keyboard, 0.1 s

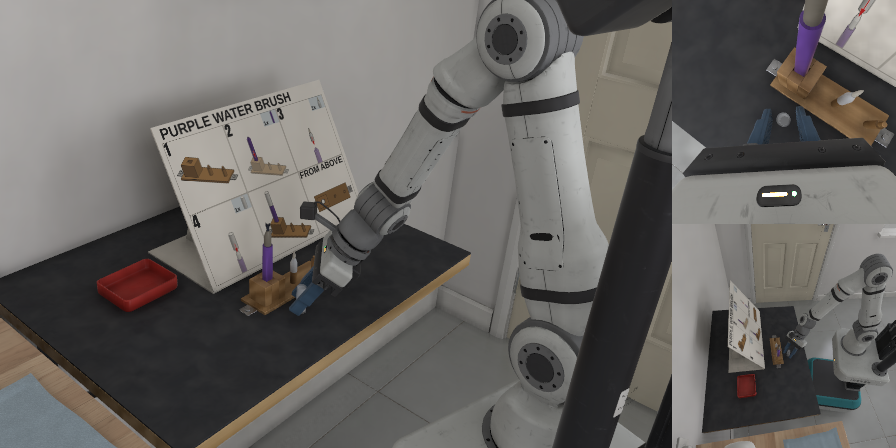R -27 685 972, -56 83 2, 3 0 100, 34. Camera 709, 3 48 88, 100 -5 0

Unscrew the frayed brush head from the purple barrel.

> r11 l1
